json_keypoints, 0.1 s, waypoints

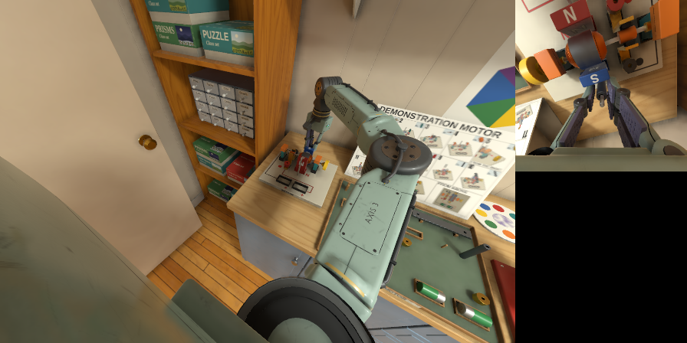R 867 153 92, 0 0 -100, 34 94 0, 20. Base. Camera 225 42 561, 59 36 -72, 52 -85 0
{"arm": {"points": [867.2, 152.8, 212.3, 860.0, 134.1, 92.3, 873.6, 171.8, 92.3]}, "base": [0.0, 0.0, 0.000]}

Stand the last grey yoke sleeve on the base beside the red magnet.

{"arm": {"points": [866.7, 152.5, 219.3, 860.1, 134.0, 99.3, 873.5, 171.8, 99.4]}, "base": [0.1, 0.3, 0.000]}
